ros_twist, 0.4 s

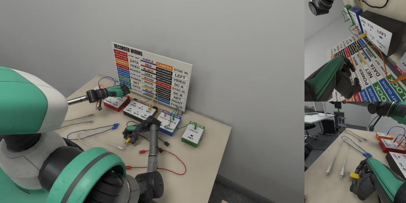R 385 0 25, -47 10 -88, 18 98 1, 3, tips 18 33 106, 18 59 108, 6 44 69, -10 40 61, -21 40 55. L 633 183 184, 98 15 -17, -15 99 1, 9, tips 18 -30 106, 18 -65 108, 6 -43 74, -10 -40 66, -21 -39 60. Base. Camera -32 -414 917, 61 36 -70, 50 -87 -1

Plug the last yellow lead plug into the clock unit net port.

right_twist: {linear: {x: 0.001, y: -0.001, z: 0.086}, angular: {x: 0.00, y: 0.00, z: 0.00}}
right_gripper: {position: 0.000}
right_thumb: {thumb_x: 0.000, thumb_y: 0.000, thumb_z: 0.000}
right_index: {index_x: 0.000, index_y: 0.000, index_z: 0.000}
right_middle: {middle_x: 0.000, middle_y: 0.000, middle_z: -0.002}
right_ring: {ring_x: 0.000, ring_y: 0.002, ring_z: -0.003}
right_little: {little_x: -0.001, little_y: 0.003, little_z: -0.003}
left_twist: {linear: {x: 0.000, y: 0.000, z: 0.000}, angular: {x: 0.00, y: 0.00, z: 0.00}}
left_gripper: {position: 0.009}
left_thumb: {thumb_x: 0.000, thumb_y: 0.000, thumb_z: 0.000}
left_index: {index_x: 0.000, index_y: 0.000, index_z: 0.000}
left_middle: {middle_x: 0.000, middle_y: 0.000, middle_z: 0.000}
left_ring: {ring_x: 0.000, ring_y: 0.000, ring_z: 0.000}
left_little: {little_x: 0.000, little_y: 0.000, little_z: 0.000}
cmd_vel: {linear: {x: 0.000, y: 0.000}, angular: {z: 0.000}}
